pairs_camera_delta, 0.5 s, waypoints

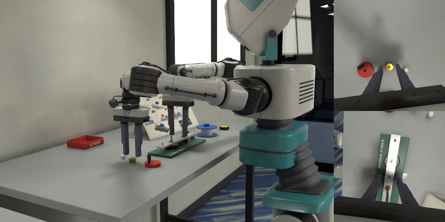R 49 94 1546, 2 99 15, -86 -6 51, 52. L -128 154 1355, 2 99 15, -86 -6 51, 44. Base. Camera 394, -2 -99 -15

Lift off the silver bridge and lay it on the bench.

R: position x=+1 y=+20 z=+3 rotation rx=+0.0 ry=+0.0 rz=-0.1 | L: position x=+0 y=+0 z=+0
